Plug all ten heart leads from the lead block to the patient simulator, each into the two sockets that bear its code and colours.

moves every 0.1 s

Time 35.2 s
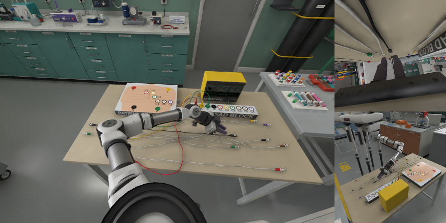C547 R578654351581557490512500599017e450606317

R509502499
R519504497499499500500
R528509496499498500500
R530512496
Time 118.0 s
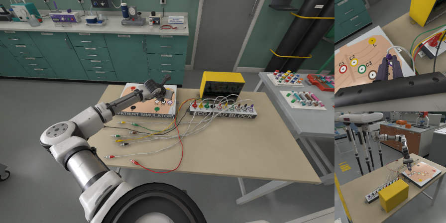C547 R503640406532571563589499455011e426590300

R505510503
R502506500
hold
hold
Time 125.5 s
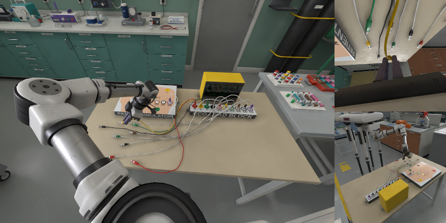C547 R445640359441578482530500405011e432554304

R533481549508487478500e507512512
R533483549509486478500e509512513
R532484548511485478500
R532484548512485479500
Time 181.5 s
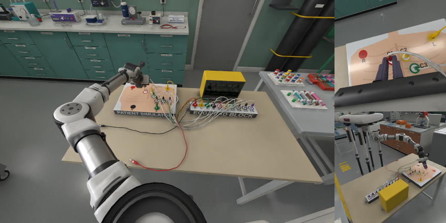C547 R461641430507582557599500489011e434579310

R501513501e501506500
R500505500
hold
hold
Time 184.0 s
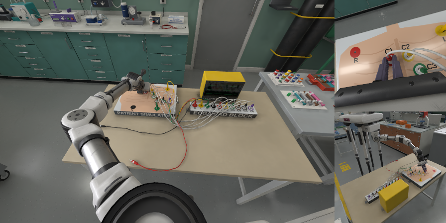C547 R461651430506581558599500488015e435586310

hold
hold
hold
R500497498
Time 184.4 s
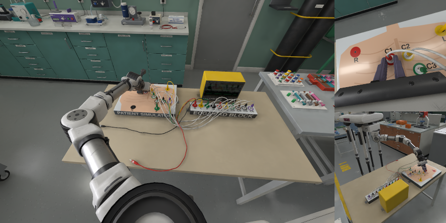C547 R461651430506581558599500488017e435586310

R499490493499500500500
R497479486498501500500
R496467478495505501500
R493460471490510502500
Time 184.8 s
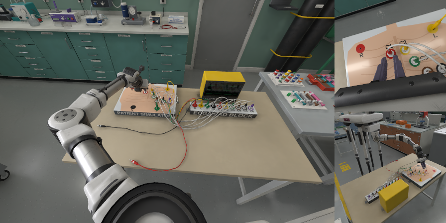C547 R460641424508584553599501485017e431581307

R490461466484516504500e493471492
R486468463480521506500e500472500
R481477463478523508500
R477487463477524510500
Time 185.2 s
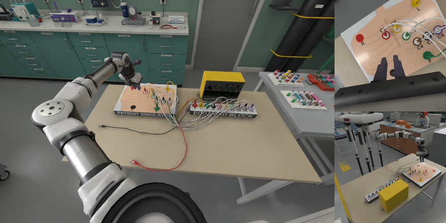C547 R454630411511595530592501462017e429571305

R474493465477525513500
R474499466478525515500
R474503467479525517500
R474506468481525518500e510487508
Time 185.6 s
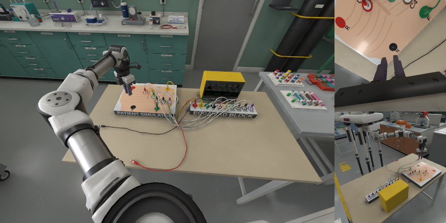C547 R443628396494600495571501430017e434566309

R475509470482526520500
R475512471484525522500
R477515471486525523500
R477518472489525524500e496488493
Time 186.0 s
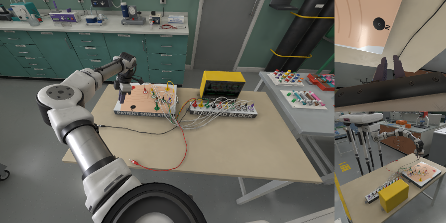C547 R433633384461590482543500410017e435562309

R479521472491525524500
R479524472493524524500
R479527472495523524500
R480528473497522522500
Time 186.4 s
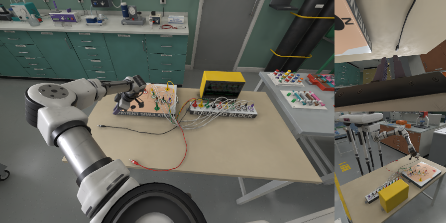C547 R424642373429571493510500401017e432559305

R481527474499519519500e490504490
R484524479500515514500e487513489
R489519485501510508500
R493513491501506503500
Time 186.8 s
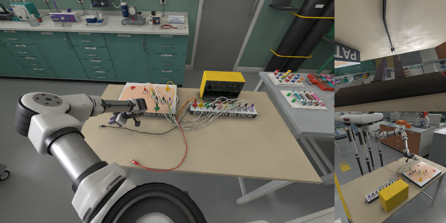C547 R419650365419558507492500400017e428562301

R497506496500502501500
hold
hold
hold
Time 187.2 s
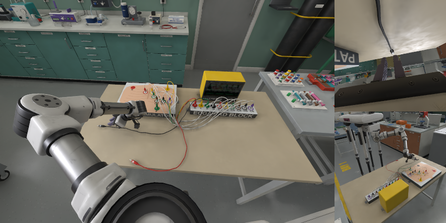C547 R418652364418557508490500401017e427562300

R490501500
R479503500
R469508500
R467511500e488513487
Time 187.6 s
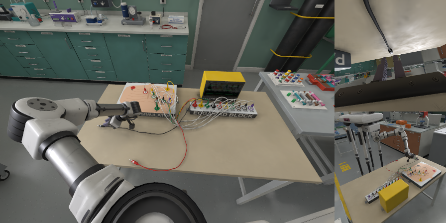C547 R411653364418557508490500401017e425563298

R473514500e488520488
R484516500501499500500e492521493
R494513501
R498508500500500500483
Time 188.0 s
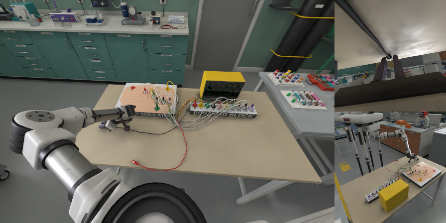C547 R403660364418557507491500400017e422570295

R500504500
hold
hold
hold
hold
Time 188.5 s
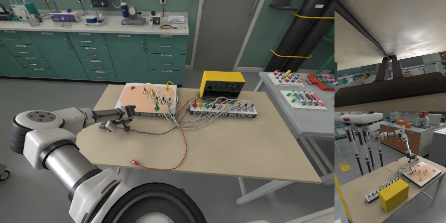C547 R403660364418557507491499400011e422571295

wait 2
R502491502500500498500
R504481504500499495500
R509468508500494488500
R515462511500487480500
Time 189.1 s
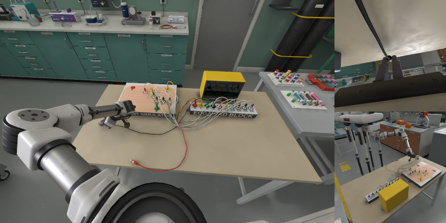C547 R405656365421561506492500400011e421567293

R520460515501482474500e502486500
R523464517502479471500
R526469519504478469500
R527473520507477469500
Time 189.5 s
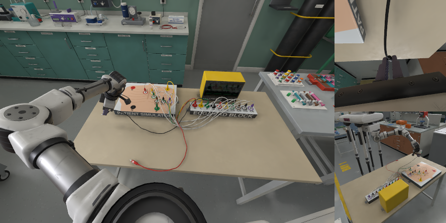C547 R414639372453588490522500402011e422564293

R528477520510477469500
R529479520512477470500e496510496
R530481520514477472500e493512491
R530480522516476473500e491512487
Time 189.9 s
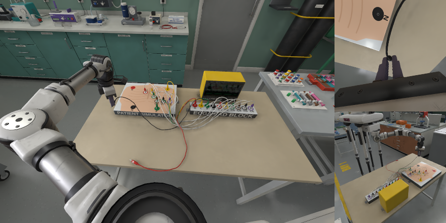C547 R424632379490599495549500413011e420568292

R531482523519476475500
R532487524521476477500
R532503523522477479500
R528520521522478481500
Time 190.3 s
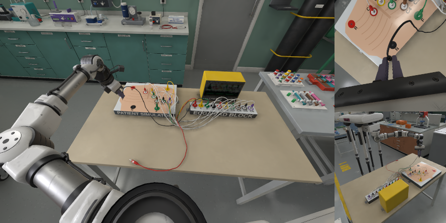C547 R439627390522593528578501437011e415577284

R520534515518481486500e491540475
R512539509513485491500e495534480
R506534504507491496500e498523487
R503526501503496499500
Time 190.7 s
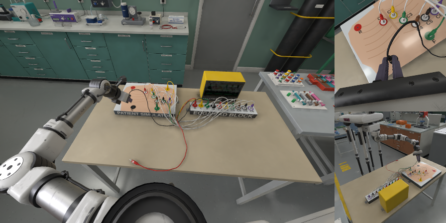C547 R445641394526582551589499455011e413591276

R501513501
hold
R500501500
hold
hold
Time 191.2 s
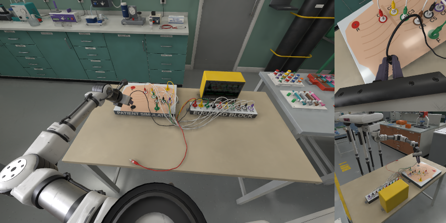C547 R445644395525582551590500456011e413593276

R502504499
R504507499
R503508499
R501506500
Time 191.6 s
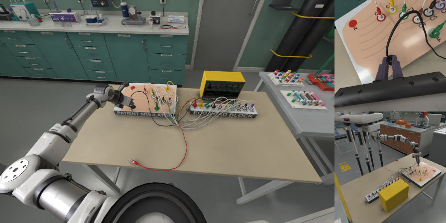C547 R446647394525582551590500456011e413594276

R500508500
R500513500
R500518500
R499521500e502508500
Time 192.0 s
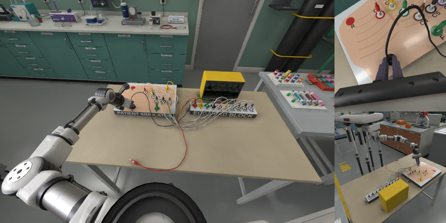C547 R446650395526581552590500455011e414597276

R499520500
hold
R499508500
R500501500
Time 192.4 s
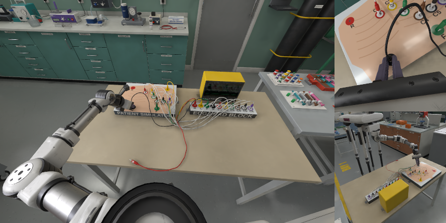C547 R446651395526581553590500455011e414598275

R500500500
hold
hold
R499500499500500500510
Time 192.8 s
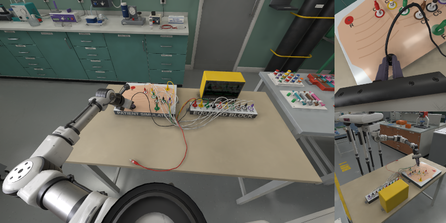C547 R447651395526582552590500456011e414597276

R499500499500500500506
hold
hold
R499495498
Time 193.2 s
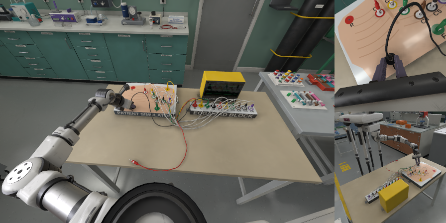C547 R446651394526582552590500456018e414597275

R497489493
R493477486e493487487
R489464478e489479477
R489455469
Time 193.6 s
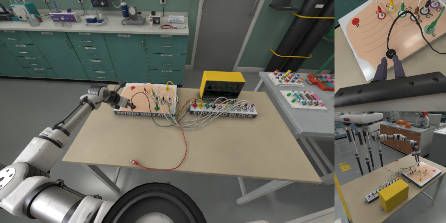C547 R444643389525582552590500456017e411592270

R493452461
R500456459e491477464
R507465461
R511476468499501500500
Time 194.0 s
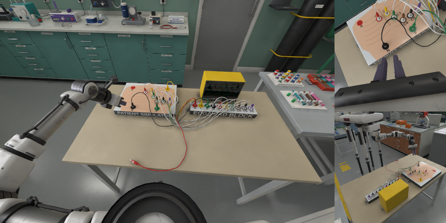C547 R444624372525582552590500456017e407583256

R510485477
R506492486
R503497494
hold
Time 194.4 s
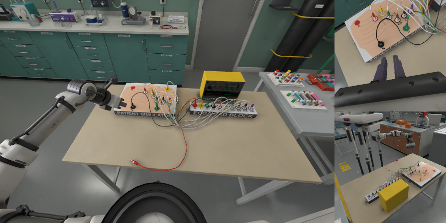C547 R446621367526582551590500456017e407582250

hold
hold
hold
B501504500
B503512500
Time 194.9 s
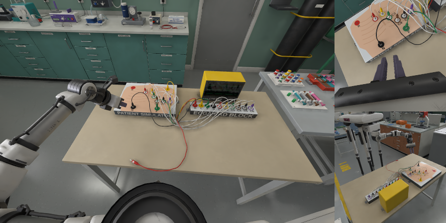C547 R446621367526582551590500455017e407582250

B504522500
B506530500
B507536500
B507539500
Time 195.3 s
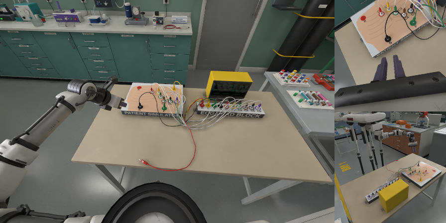C547 R446621367526582551590500455017e407582251

B507539500
B507538500
B507534500
B506528500
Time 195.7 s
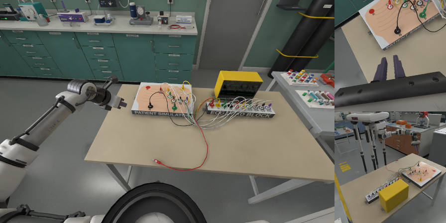C547 R446621367526582551590499455017e409582250

B504520500
B502511500
hold
hold
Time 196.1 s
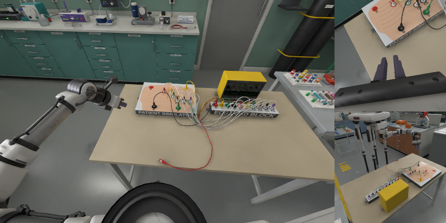C547 R446621367526582551589499455017e407582250

hold
hold
hold
hold
hold
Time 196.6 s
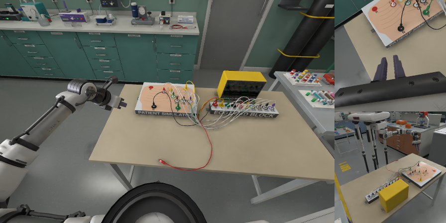C547 R446621367526582551590500455017e407582250

R505502494498502502500
R512504487495506504500
R522508477490511507500
R529510470486516509500e502478515
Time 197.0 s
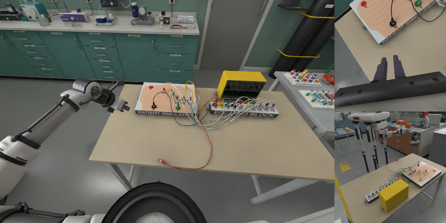C547 R452623361525588540584501446017e407579251

R533512465482521513500e503471522
R533512464481523516500e506468530
R533512466482524519500e509470537
R532512467483525520500e513469541
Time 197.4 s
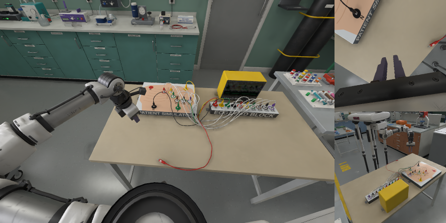C547 R465627347511599511563501422017e409567262

R530513469484526522500
R529514470486525523500
R530515471489525524500
R530516470491525525500
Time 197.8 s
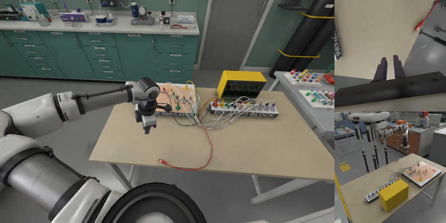C547 R476633335480598494531501405017e417556281

R530517470493525526500
R530517470495525526500e549486563
R531518469498525526500
R531518468500525525500
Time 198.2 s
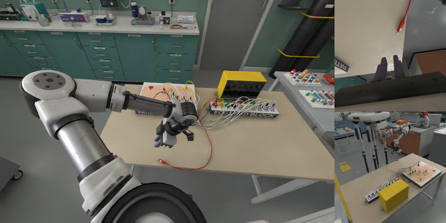C547 R488639323445583503496501400017e436551306

R533521467502524524500
R533522467504523523500e597528560
R531524469504521520500e606522548
R527522473504517516500e608512530
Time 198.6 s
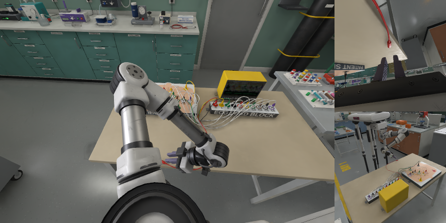C547 R501648311427562527465500406017e473560330

R520518479503512509500e586503514
R513514486502507504500e558500504
R506508493500503501500e528498500
Re508498500
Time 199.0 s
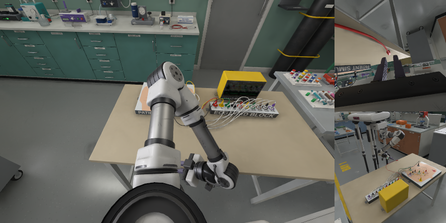C547 R505653307426557536457500410017e499561334

hold
hold
R492502506500501500500
R483504512500502500500
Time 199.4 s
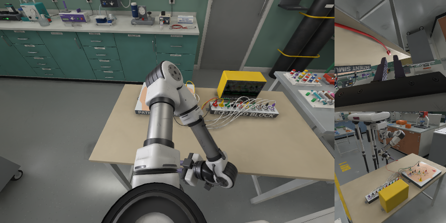C547 R503653308426557536456500410017e498560334

R473507517500503500500
R471511519500503499500
R477515515
R486517509500501500500
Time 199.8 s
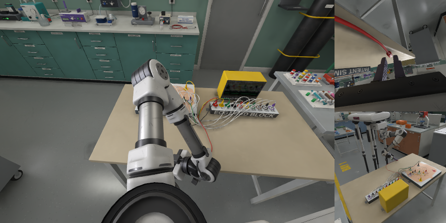C547 R493658314428558538454500411017e489558333

R494514504
R498509501500500500483
R500504500
hold
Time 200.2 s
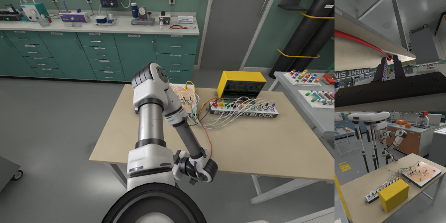C547 R492660315427557538453499411014e488561334

hold
hold
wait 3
R501495504500501498500e499489497
R500484507499500497500e487476493
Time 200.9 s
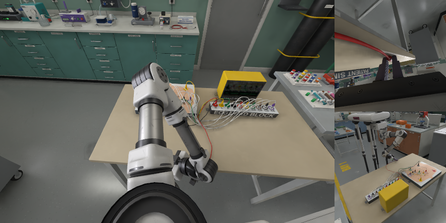C547 R492659315427557538453500412011e488560333

R498465512498496494500e455463484
R497451518497490491500e429460472
R494445527496486488500e419459459
R493447536495484486500e417478454
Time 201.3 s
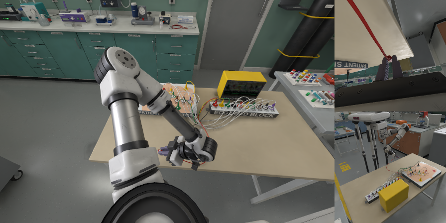C547 R491643321431567527464500407011e465545323

R492452544495483484500e427493455
R490459549496481483500
R490467553497480482500
R491474556499480481500
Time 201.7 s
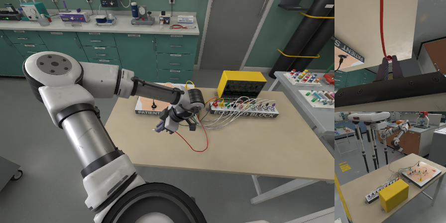C547 R488627337442581508486500401011e442543307

R491482557500479480500e482512490
R490489558501479480500e488516497
R489494559503479480500e491520502
R490498559505478480500e493524505
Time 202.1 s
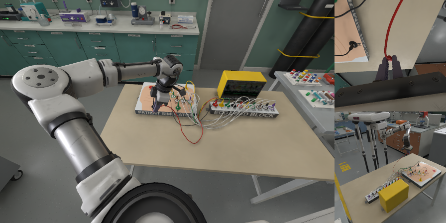C547 R483621362469595494519499402011e436549305

R491500559506478480500e496525507
R491502558507478481500e499525508
R491502559509478482500e502524510
R491502559510477482500e503524510
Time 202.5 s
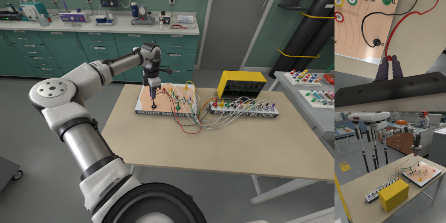C547 R479621385497600498548499412011e436559309

R492502560512477483500e505523511
R492503560513478484500e507522512
R492503561514479486500e510521513
R492503562514479487500e514519515
